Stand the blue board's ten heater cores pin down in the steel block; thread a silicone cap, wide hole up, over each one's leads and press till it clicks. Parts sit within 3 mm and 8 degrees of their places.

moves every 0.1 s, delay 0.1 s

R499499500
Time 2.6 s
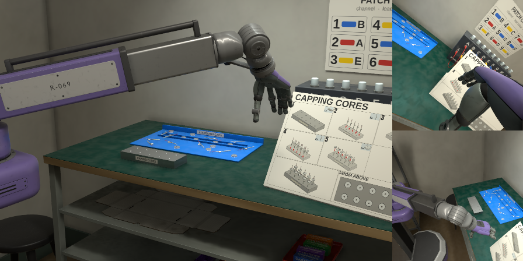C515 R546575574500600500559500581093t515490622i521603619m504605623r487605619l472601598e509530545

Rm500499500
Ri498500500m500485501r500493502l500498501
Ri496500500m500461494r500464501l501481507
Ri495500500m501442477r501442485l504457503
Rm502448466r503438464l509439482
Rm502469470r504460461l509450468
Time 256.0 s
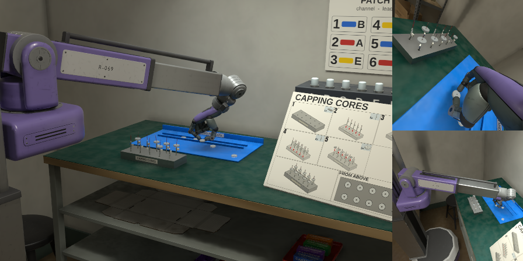C515 R500624677502600501404502528000t518533604i519561604m507533571r492528565l483530557e508567656

R442479482500495497500
R440479481500495497500
R440479481501494497500
R440479481501494497500
R441479481500494497500
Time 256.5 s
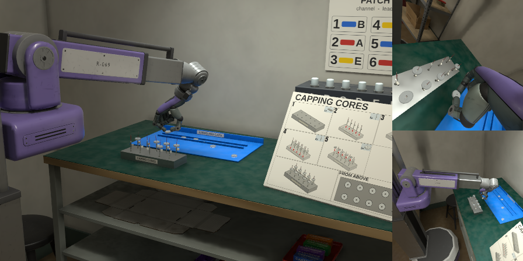C515 R468613667509600502402509518000t518533604i519561604m507533571r492528565l483530557e475556646

R442480482500495498500
R445482482500495498500
R456489486500496498500
R470497490500497499500
R484506495
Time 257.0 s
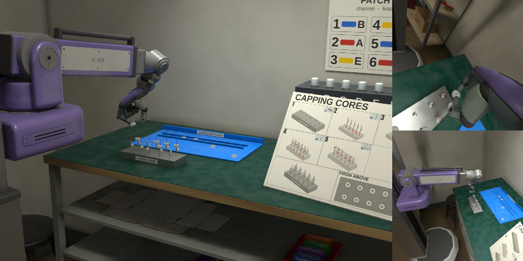C515 R442606660515599503402514510000t518533604i519561604m507533571r492528565l483530557e449549638

R495512498
R500509500
hold
hold
hold
R501501499
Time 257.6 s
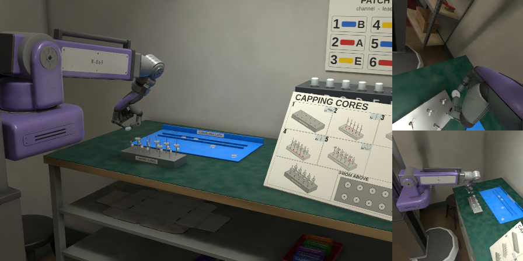C515 R441609660514599503401514510000t518533604i519561604m507533571r492528565l483530557e448551638

R501503500498500500500
R502504500497501500500
R502504500496501500500
R503505499496501500500
R502505500496501501500
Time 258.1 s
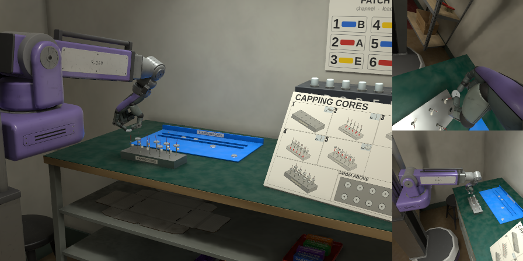C515 R442612660514599498402514510000t518533604i519561604m507533571r492528565l483530557e449553641

R502504500
R501503500499500500500
R501502499
R500502499
R501502499
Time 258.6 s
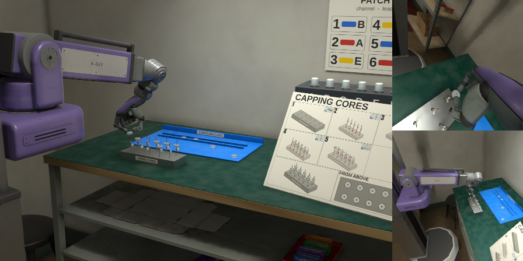C515 R442614660513599495401514510000t518533604i519561604m507533571r492528565l483530557e450555642

R502500500
R503499500
hold
hold
hold
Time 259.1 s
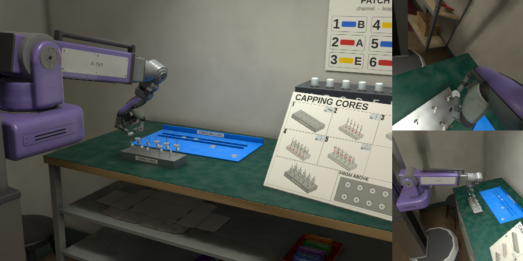C515 R443614660513599495401514510000t518533604i519561604m507533571r492528565l483530557e451555643

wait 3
R501501499
R501502499
R500502500
R500501500
hold
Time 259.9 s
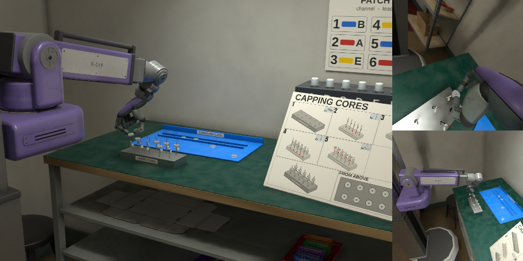C515 R443615660513599495401514510000t518533604i519561604m507533571r492528565l483530557e451556643

hold
hold
hold
R500504499498500505500
R501509499497499509500
